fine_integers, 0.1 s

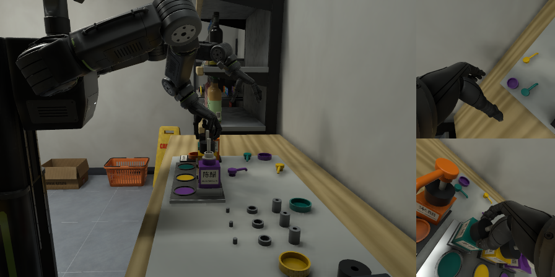R 478 -8 991, 0 0 -100, 96 -29 0, 41, tips 7 11 104, 22 63 105, 7 67 106, -8 36 47, -18 35 43. L 662 131 1092, 1 0 -100, -92 40 -1, 81, tips 13 10 103, 18 -89 104, 3 -90 105, -11 -90 102, -24 -88 86. Base. Camera 275 -942 1217, 21 95 -24, 98 -22 0
47830,-816,99092,25185,18740,-28,4138,708,1141,10414,2194,6349,10545,682,6729,10577,-823,3605,4708,-1829,3518,4302,66197,13147,109192,-17244,26202,-52,8060,1266,1033,10331,1774,-8904,10425,333,-8954,10524,-1054,-9010,10210,-2364,-8789,8573,0,0,0

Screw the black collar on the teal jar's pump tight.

47832,-871,99245,25271,18612,-41,4310,762,1053,10413,2174,6484,10541,729,6881,10575,-830,3626,4696,-1803,3521,4310,66187,13120,109192,-17248,26208,-59,8060,1266,1033,10331,1774,-8904,10425,333,-8954,10524,-1054,-9010,10210,-2364,-8789,8573,1,8,3
